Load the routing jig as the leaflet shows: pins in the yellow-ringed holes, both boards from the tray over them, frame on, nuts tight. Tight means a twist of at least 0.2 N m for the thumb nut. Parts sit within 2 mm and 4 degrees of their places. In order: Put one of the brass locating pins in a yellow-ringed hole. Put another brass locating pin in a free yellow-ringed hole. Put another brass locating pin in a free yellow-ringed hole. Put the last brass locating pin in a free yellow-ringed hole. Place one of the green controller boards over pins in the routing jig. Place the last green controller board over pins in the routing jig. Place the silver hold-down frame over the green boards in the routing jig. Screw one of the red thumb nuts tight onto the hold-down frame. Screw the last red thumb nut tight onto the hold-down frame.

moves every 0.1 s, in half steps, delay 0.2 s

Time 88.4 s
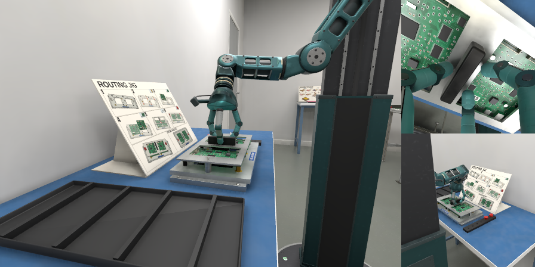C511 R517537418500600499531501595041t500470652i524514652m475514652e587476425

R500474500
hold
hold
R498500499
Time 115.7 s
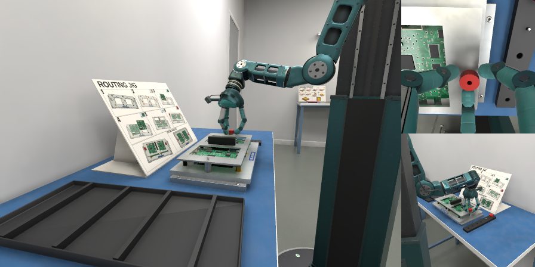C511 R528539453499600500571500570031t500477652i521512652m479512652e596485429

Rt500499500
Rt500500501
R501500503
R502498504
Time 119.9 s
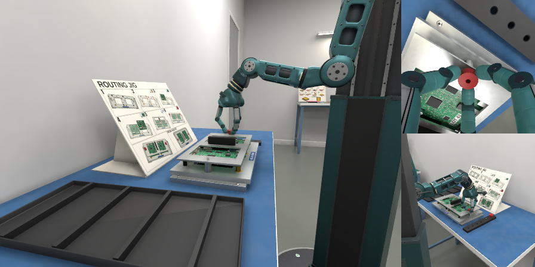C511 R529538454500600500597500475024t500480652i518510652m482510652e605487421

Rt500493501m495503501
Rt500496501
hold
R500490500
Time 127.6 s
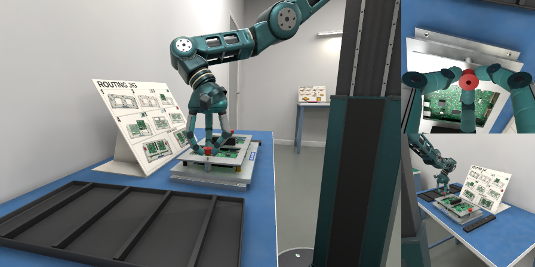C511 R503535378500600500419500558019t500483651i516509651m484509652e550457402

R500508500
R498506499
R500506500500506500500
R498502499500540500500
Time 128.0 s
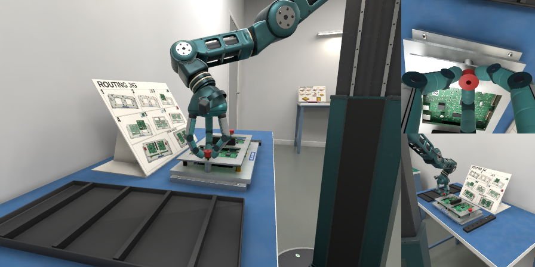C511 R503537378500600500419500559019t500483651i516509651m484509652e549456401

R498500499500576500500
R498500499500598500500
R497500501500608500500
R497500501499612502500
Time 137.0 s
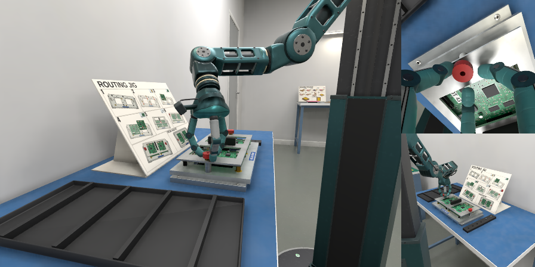C511 R501538380500600500477500597034t500471654i520512652m479512653e560467407

R531500465500488500500t500501500
R551496456497488501500
R548498471499490502500m505497498
R529500511500490500500m507496498
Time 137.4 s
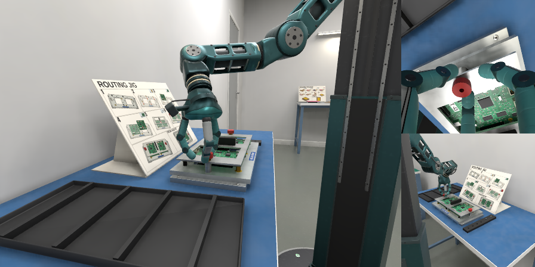C511 R503538375500600500470500595035t500476653i521512652m474515654e561468404

R511504547501490498500m502499499
R507506565499490497500
R496504552499490497500i494497499
R474500515500490500500i493496499m499500501
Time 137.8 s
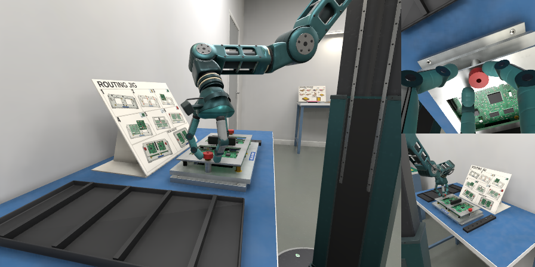C511 R506538379500600500462500593035t500476653i526515653m480512652e565472407

R457498483502490501500i498499500
R443498470502490501500
R442500476502492501500t500505498i501501500
R466500491t500506498
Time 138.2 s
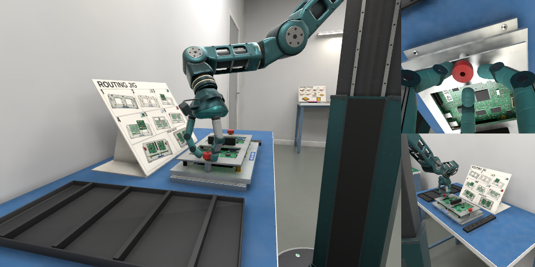C511 R501538379500600500455500589034t500471654i520512653m479512653e554462406

Rt500502499
Rt500500501
Rt500499500
hold
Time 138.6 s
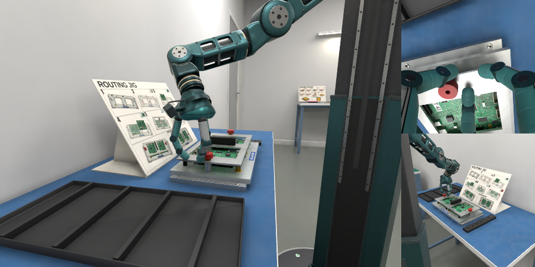C511 R496538379500600500454500589031t500476652i521512652m479512653e548455404

hold
R493504496
hold
hold
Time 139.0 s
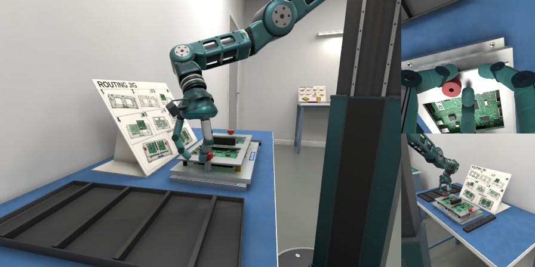C511 R496539378500600500454500589032t500476652i521512652m479512653e548454404

hold
hold
R502500497
R517502487500498500500
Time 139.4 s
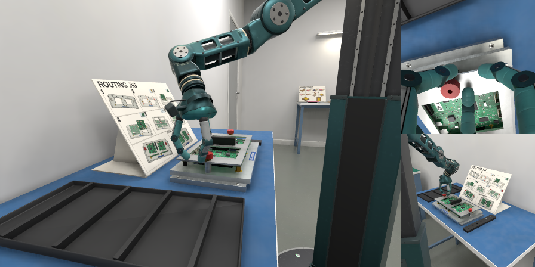C511 R496538378500600500454500589032t500476652i521512652m479512653e547453404

R536502475500496500500
R552502469500496500500
R560502467m503498499
R542502493m508496497
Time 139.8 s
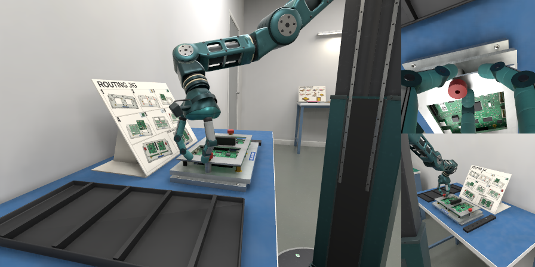C511 R501538375500600501452499588037t500476652i521512652m472516654e556463403

R516502531
R500502557m501499499
R495504565
R483504539i494496498m499500501
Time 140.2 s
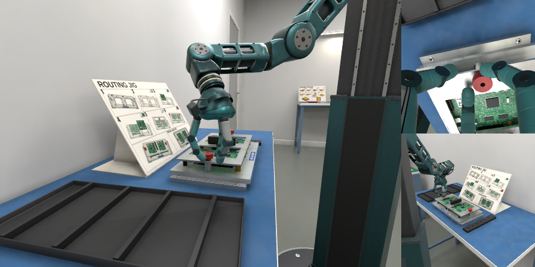C511 R506538377499600500451499587035t500476652i526515654m480512652e562469406

R465500500i495497499
R455500474t500501500
R446500469i499500500
R459502475t500507499i501501500
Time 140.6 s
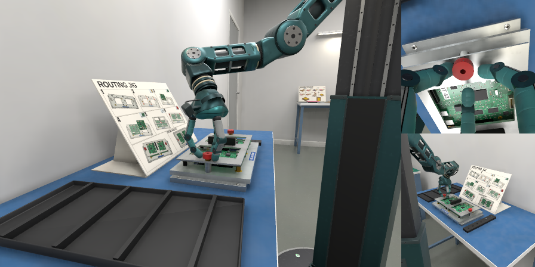C511 R502539380500600500451500587035t500470654i520511652m479512653e554462406

R498500477t500505499
R534500476t500501500
R555500473t500499500
R560502467498494499500
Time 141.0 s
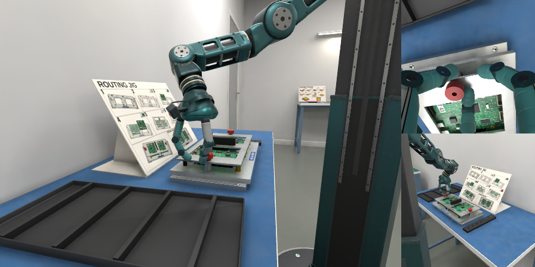C511 R498539376499600501452499588032t500477652i520512652m477513653e553460403

R534504479498474499500m507496498
R499504506500454500500
R479502527500444500500m502499499
R479500534500448500500
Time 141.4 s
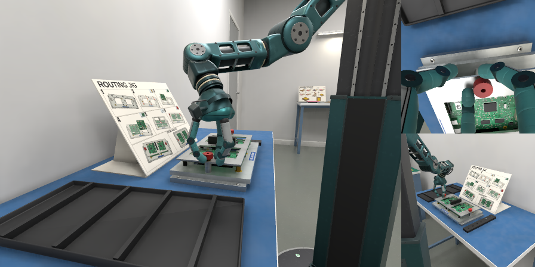C511 R506539373500600500437499578031t500476653i521512652m479512652e556463402

R477496526499468502500m499501501
R487498513
Rt500507498
Rt500509497m502499500
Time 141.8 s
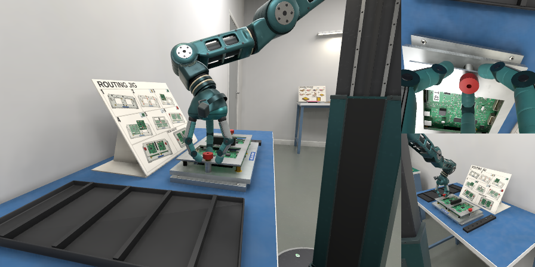C511 R503539376500600499421500561037t500469654i521512652m478513653e547453401

Rt500510498i498499500m501500500
R502500508t500514498i496498500
Rt500510498
R502502508t500511498i496498500
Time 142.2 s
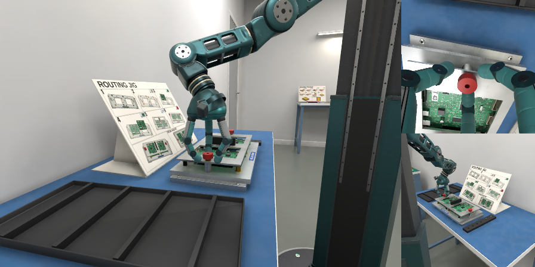C511 R503539376500600499421500561035t500472655i519511652m477513653e547453401

Rt500511497i496498500
Ri496498500
Rt500514494i492495495m511494495
Rt500526487i478487485m527485485
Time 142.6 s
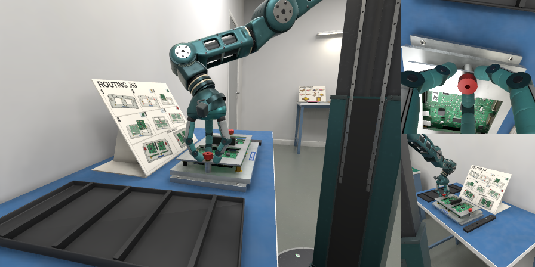C511 R503539376500600499421500561030t500474655i515509652m476514653e547453401

Rt500537478i468481472m539478472
R503500511t500537477i468481471m541477469
R504498509503504499500t500527483
R504500509503532499500t500526483
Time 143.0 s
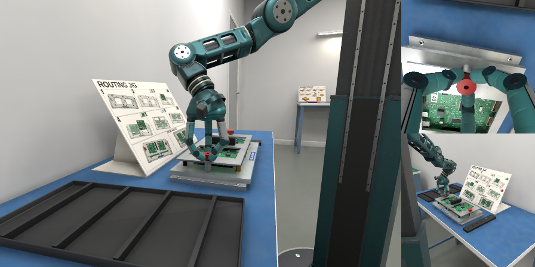C511 R502539376500600499421500561017t500485650i510506649m479512652e547453401

R504498509500560500500
R505498510500576500500
R506498509500592500500
R506500509500608500500
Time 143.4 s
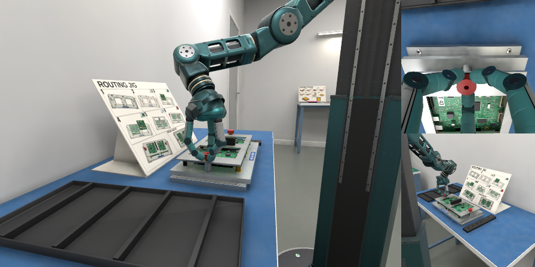C511 R502539376499600500445499584017t500485650i510506649m479512652e556463404

R510498506498616499500
R511498505498618499500
R513498501498618499500
R513498498497612501500
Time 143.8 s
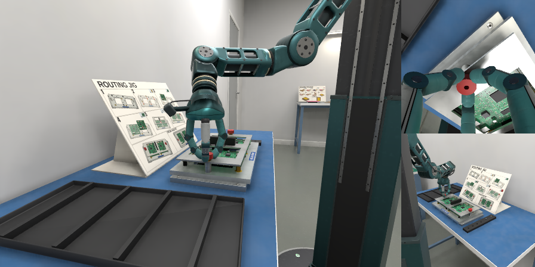C511 R501539378500600501520499598017t500485650i510506649m479512652e570475407

R512498496497572501500
R511498493497530501500
hold
hold
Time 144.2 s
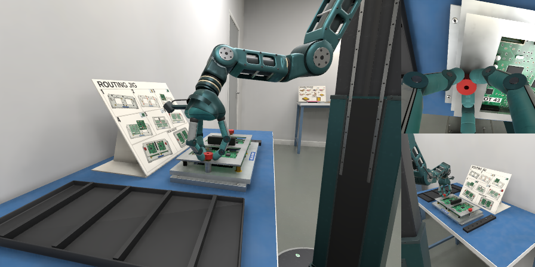C511 R502539379500600500566500575017t500485650i510506649m478512652e578479407

R510498492500526500500
R510498492500546500500
R511498490497538501500i468483472m540478470
Rt500524484i469483471m541478469
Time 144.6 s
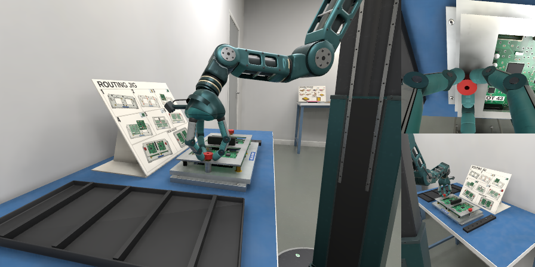C511 R501539379500600501576499565017t500487650i510506649m478513652e579480406

Rt500524485i469483472m541478470
Ri469484472m541478470
Rt500518489i475487480m533483479
Rt500506497i491495495m513493495
Rt500499500i501500500m500500501
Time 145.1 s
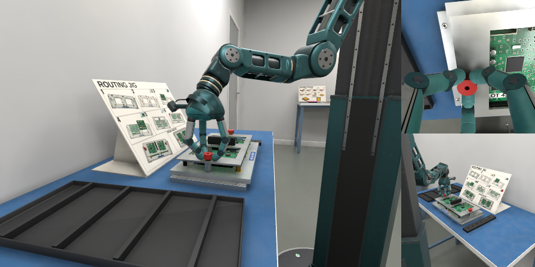C511 R501539379500600500580500560017t500487650i510506649m478513652e580480406

Rt500499500m499500500
Rt500498500i500500499m499501500
Rt500498500i499499499m498501500
Rt500493501i503502499m495503500
Rt500489502i510506500m494503500
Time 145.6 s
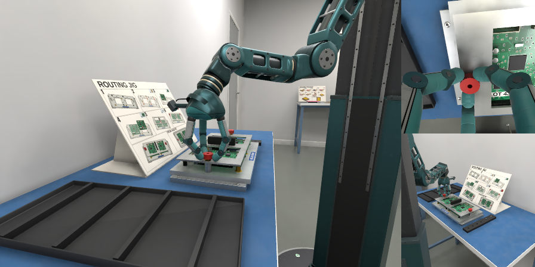C511 R502539378499600500580501559024t500484650i515509651m476514653e580480406

Rt500489502i511507500m497502500
R503500499500502500500t500492501i510506501m498501500
Ri504502501
Ri500500501m501500500
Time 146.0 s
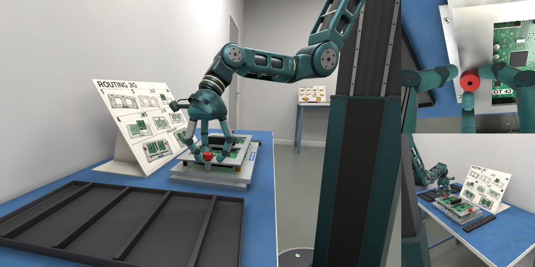C511 R503539377500600500581500559042t500473652i525514651m472516653e581480406

R499496502
R500482500t500499500
R500460500m501499500
R501432498
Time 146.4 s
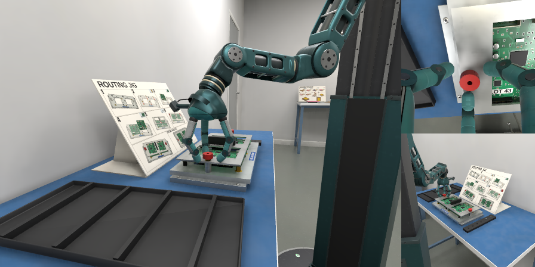C511 R503538378500600500581500558045t500470652i527515652m472516653e581480406

R501414498m501499500
R501408498501498498500
R500414500
R499430502
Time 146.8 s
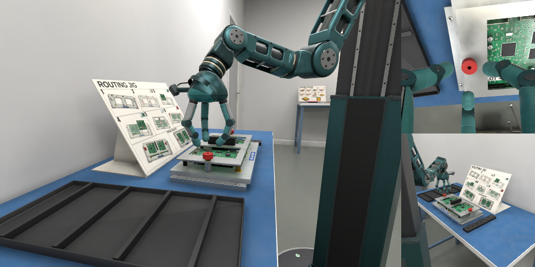C511 R503524377499600500581501559044t500470652i526515652m473515653e579480405

R500448500
R500470500
hold
hold
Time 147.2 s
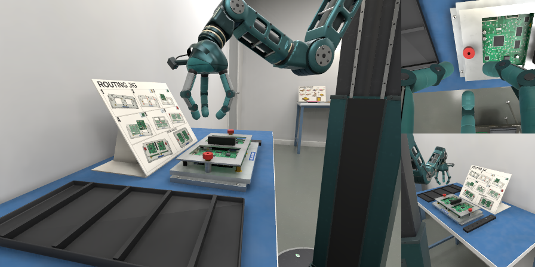C511 R503510377500600500581500559044t500470652i526515652m474515653e576478405

hold
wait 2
R501498503
hold
hold
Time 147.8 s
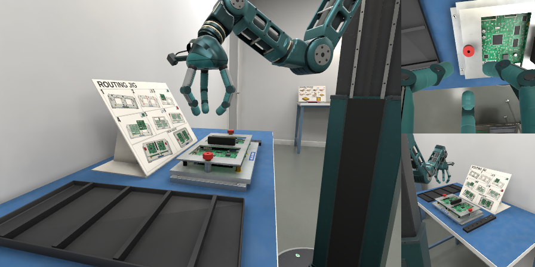C511 R503510377500600500581500559044t500470652i526515652m474515653e576478405

hold
hold
hold
hold
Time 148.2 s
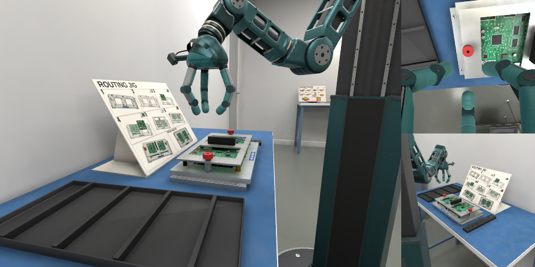C511 R503510378500600500581500559044t500470652i526515652m474515653e576478405

hold
hold
hold
hold
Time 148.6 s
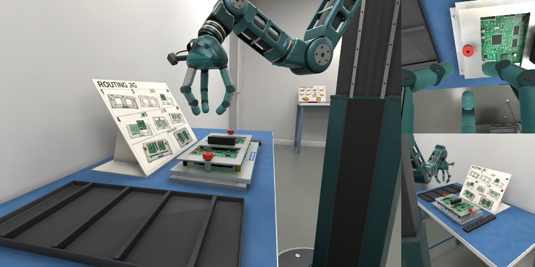C511 R503510378500600500581500559044t500470652i526515652m474515653e576478405

hold
hold
hold
hold
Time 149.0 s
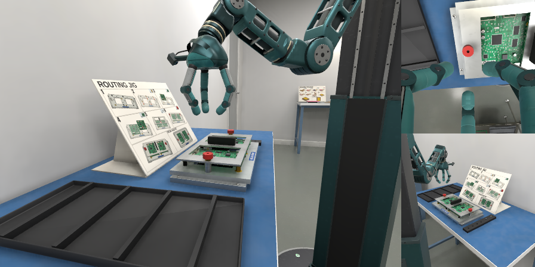C511 R503510378500600500581500559044t500470652i526515652m474515653e576478405

done
